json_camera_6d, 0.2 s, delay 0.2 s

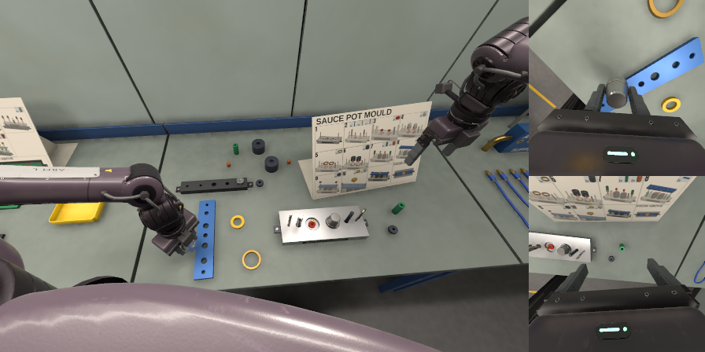R 438 -55 587, 0 59 81, 96 -23 16, 110. L -229 201 654, 0 59 81, 54 -68 49, 44. Base. Camera 1579, 0 -58 -81
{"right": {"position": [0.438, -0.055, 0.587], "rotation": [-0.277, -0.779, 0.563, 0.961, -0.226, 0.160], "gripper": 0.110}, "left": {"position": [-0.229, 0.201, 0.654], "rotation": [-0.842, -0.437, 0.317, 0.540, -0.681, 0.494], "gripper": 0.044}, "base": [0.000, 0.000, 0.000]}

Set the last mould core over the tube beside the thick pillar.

{"right": {"position": [0.440, -0.055, 0.588], "rotation": [-0.277, -0.779, 0.563, 0.961, -0.226, 0.160], "gripper": 0.110}, "left": {"position": [-0.140, 0.158, 0.629], "rotation": [-0.841, -0.438, 0.318, 0.541, -0.681, 0.493], "gripper": 0.032}, "base": [0.000, 0.000, 0.000]}
